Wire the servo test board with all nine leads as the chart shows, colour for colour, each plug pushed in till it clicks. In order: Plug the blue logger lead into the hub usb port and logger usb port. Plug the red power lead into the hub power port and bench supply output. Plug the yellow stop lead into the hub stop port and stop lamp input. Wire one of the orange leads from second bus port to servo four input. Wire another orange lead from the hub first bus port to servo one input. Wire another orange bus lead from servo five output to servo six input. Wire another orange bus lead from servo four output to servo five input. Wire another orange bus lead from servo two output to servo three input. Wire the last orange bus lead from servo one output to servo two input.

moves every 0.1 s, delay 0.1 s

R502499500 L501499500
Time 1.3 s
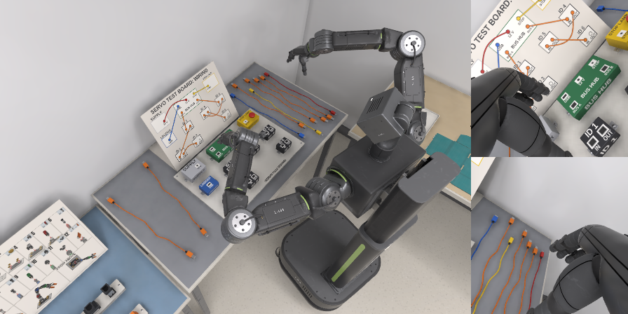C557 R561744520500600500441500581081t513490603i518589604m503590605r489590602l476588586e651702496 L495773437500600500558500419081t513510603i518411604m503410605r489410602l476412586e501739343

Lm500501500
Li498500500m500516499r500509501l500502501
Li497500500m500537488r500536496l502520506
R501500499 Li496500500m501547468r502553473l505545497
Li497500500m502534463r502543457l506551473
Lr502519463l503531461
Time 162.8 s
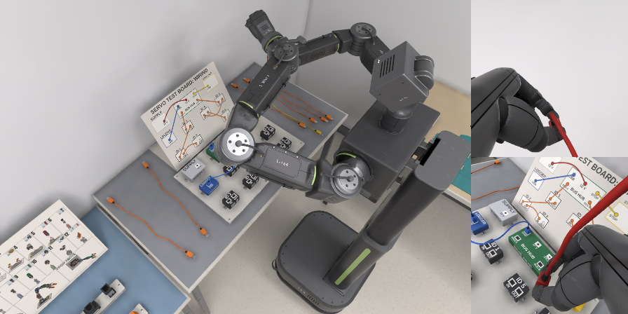C557 R525751474508591459406521528005t513526605i514549606m505536562r492534556l482533551e615706512 L514663480471552581543582462002t513472604i514452605m505462553r491464547l482465543e499679372

Rt501511496i502487494m500500498r500500498l500500498
Rt502518493i503482491m500500497l501500498
Rt502520493r500500497l501500498
Rt502520493i502482492m500500497l501500498
Rm500500497r500500498
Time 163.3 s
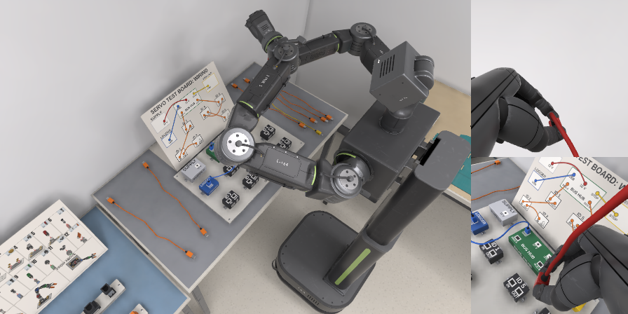C557 R525751474508591459406521528002t512527604i517547605m505536560r492534553l483533548e615706512 L514663480471552581543582463002t513472604i514452605m505462553r491464547l482465543e499679372

Rt505519493r500500498l500500498
Rt506518493i501481491m500500497r500500498l500500498
hold
Rm500500497r500500498l500501498
hold
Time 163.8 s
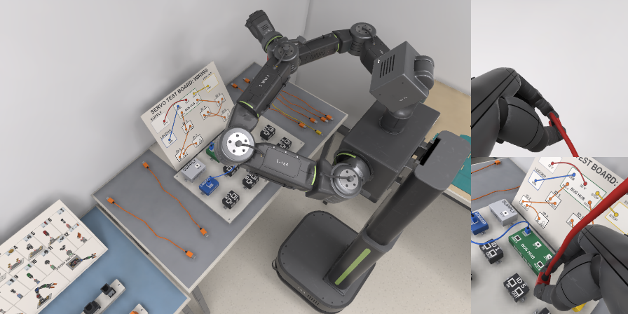C557 R525751474508591459406521528002t512528604i514547605m505537556r492534550l482533546e615706512 L514663480471552581543582462002t513472604i514452605m505462553r491464547l482465543e499679372

hold
Rm500501499r500501498l500501499
hold
R500499499 L500501497
R496500499500501501500 L496505493499500498500
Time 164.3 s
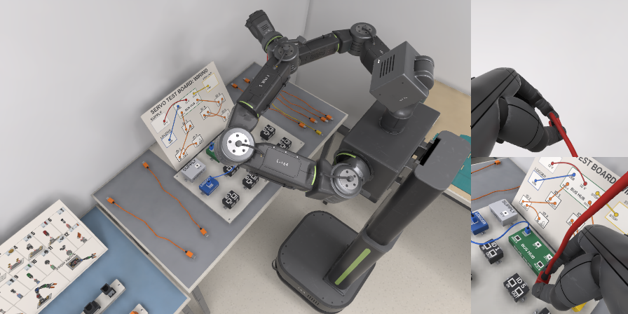C557 R525751474508591459406521528002t514527604i514547605m506537553r492534548l482534544e615706512 L514663480471552581543582462002t513472604i514452605m505462553r491464547l482465543e499679372

R491502500499503502500r499501499l500501499 L489512488498500497500
R484504500498505503500 L479522479496500494500e492512473
R477506500498507504500 L470531471494500493500
R473507500498508505500 L463537465492500491500
R470508500498509505500 L461540461492501490500
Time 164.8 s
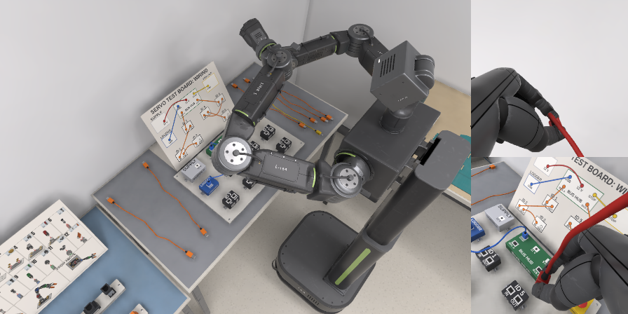C557 R520752475504590457407519532002t514527604i514547605m506538553r491535547l482535543e612707511 L508669474474556579547578460002t514472604i514452605m505462553r491464547l482465543e496683365

R469508501497509506500 L460542460492501490500
R469507501497509506500 L460542460492500490500e502521449
R469507501497509506500 L459543461491500490500
R469508501497510506500 L459542461491500490500
R469508501497510506500 L459542461491500489500
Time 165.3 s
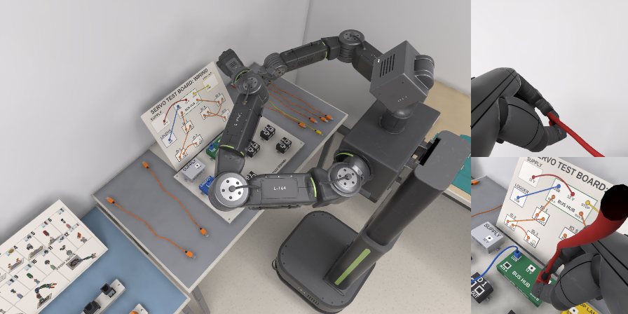C557 R507756475493588454410515542002t514527604i514547605m506538553r491535547l482535542e604711508 L492686459483567572557566451002t514472604i514452605m505462553r491464547l482465543e495692344

R469508501498510506500 L460543461492500489500
R469508501498510506500e480508486 L460542461492500490500
R469508502498510506500e480508485 L460543461492500490500
R469508502497510507500t501518493r500501500e479509484 L460542462491500490500t501480492
R471509502497509506500 L460542462491500490500
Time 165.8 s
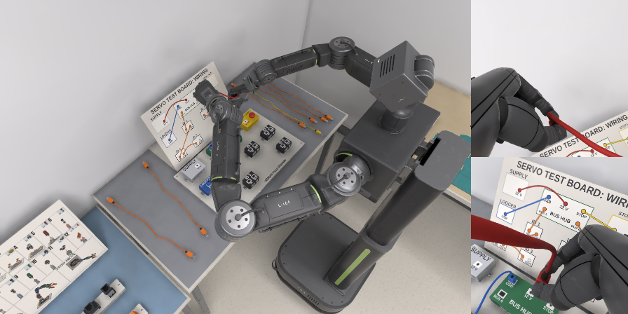C557 R494759476480586452416510553002t514527604i514547605m506538553r491535547l482535542e596714503 L475704443494577563565551444002t514472604i514452605m505462553r491464547l482465543e500699328

R474512501497508506500 L460543463492500490500
R479516500498507505500 L462545466492500490500
R485522499499506504500 L468549473492500490500
R492527499 L475553483492500490500e498505505
R496530499500503502500 L484560494491500490500
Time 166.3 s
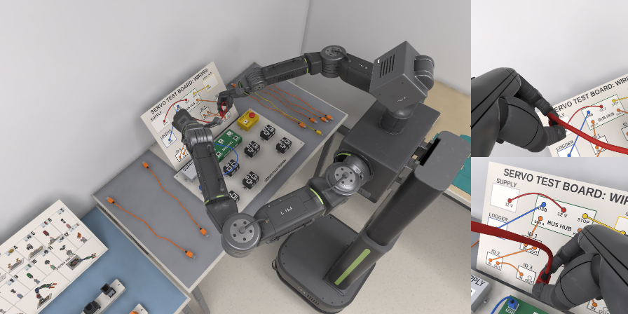C557 R483765476469582452421507561002t514527604i514547605m506538553r491536547l482535542e589719497 L459723429506584554571535439002t513472604i514452605m505462553r491464547l482465543e503703322

R499532498 L491564503491500490500
R500533498499502502500 L495568509491500490500
R500534498 L497570511492500491500
R500534498e495517488 L499569512493500492500
R500534497500501501500e494516486 L503569512494500493500
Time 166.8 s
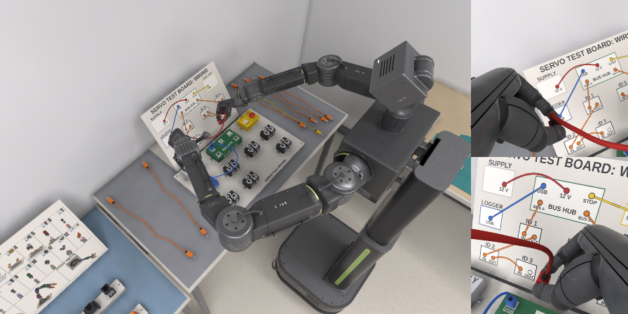C557 R481778475466581452423505564002t514527604i514547605m506538553r491536547l482535542e588727493 L454749429519588544574517435002t513472604i514452606m505462553r491464547l482465543e499706329

R500533497500502501500e494516485 L507569514495500495500
R501533497 L511568515496500497500
R501532498 L513565515497500498500
R501530498500501501500 L514559514498500498500
R501523498 L512547511e497518523
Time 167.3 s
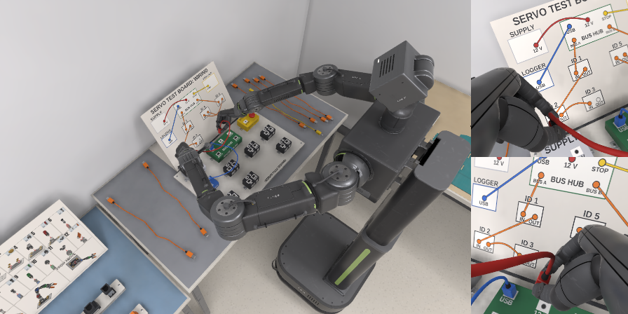C557 R480792475465581452424505565002t514527604i514547605m506538553r491536547l482535542e586734488 L456777434526589538575506434002t513472604i514452606m505462553r491464547l482465543e496715340

R501516499500501501500 L509534508
hold
R502503500 L504508502
hold
hold
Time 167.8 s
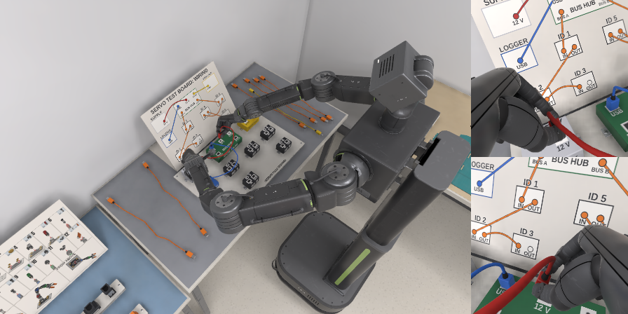C557 R480799474464580453425505566002t514527604i514547605m506538553r491536547l482535542e585738484 L459791437527589537575505434002t513472604i514452606m505462553r491464547l482465543e495720346

hold
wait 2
L502497501
R503498500 L503497501
hold
hold
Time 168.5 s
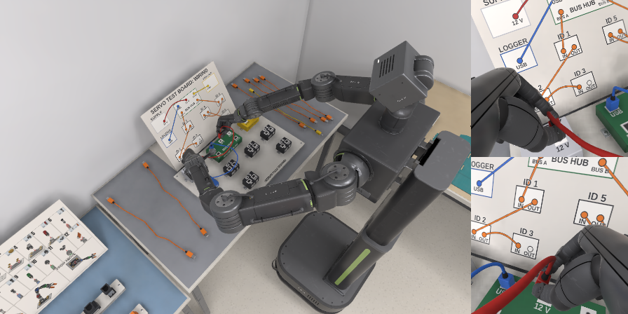C557 R480799474463580453425504566002t514527604i514547605m506538553r491536547l482535542e585738484 L459791438527589537575505434002t513472604i514452606m505462553r491464547l482465543e495720346

hold
R502501499500500499500
R502504499501500498500
R501509500502500497500
R501512500503500497500 Lt503480492
R500513500503500497500
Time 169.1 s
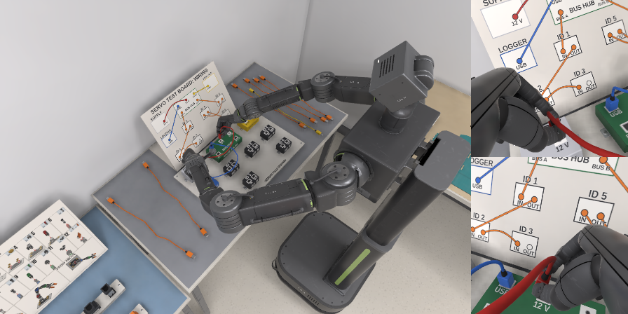C557 R480800474465581453425505566002t514527604i514547605m506538553r491536547l482535542e584738483 L459791438527589537575505434002t513472604i514452606m505462553r491464547l482465543e495720346

R501512500502500497500
R501510500
R502508500
R502506500
R502505500
